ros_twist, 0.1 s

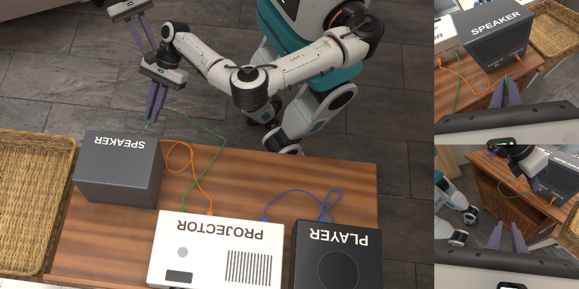R 471 -164 103, -4 72 -70, 100 5 0, 23. L 562 48 93, 54 34 -77, 54 -84 1, 11. Base. Camera 689 731 1258, -20 -40 -90, -89 46 -1

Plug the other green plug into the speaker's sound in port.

right_twist: {linear: {x: 0.000, y: 0.000, z: 0.000}, angular: {x: 0.00, y: 0.00, z: 0.00}}
right_gripper: {position: 0.023}
left_twist: {linear: {x: 0.041, y: 0.045, z: -0.058}, angular: {x: 0.00, y: 0.02, z: 0.72}}
left_gripper: {position: 0.000}
cmd_vel: {linear: {x: 0.000, y: 0.000}, angular: {z: 0.00}}
